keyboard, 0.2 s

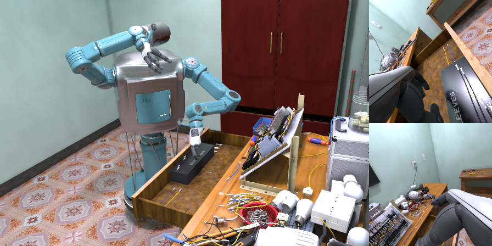R -102 300 1358, 78 59 -21, -29 5 -95, 96, tips 15 -12 123, 21 106 124, 4 106 125. L 20 736 1316, 14 99 -4, 8 3 100, 23, tips 16 -20 107, 16 -73 108, 6 -43 75. Camera 1466, -2 39 92, 100 6 0

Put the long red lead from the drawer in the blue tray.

L> d34 f29 w6 i1 e4 j2 x11 thumb 1 -4 1 index 1 1 0
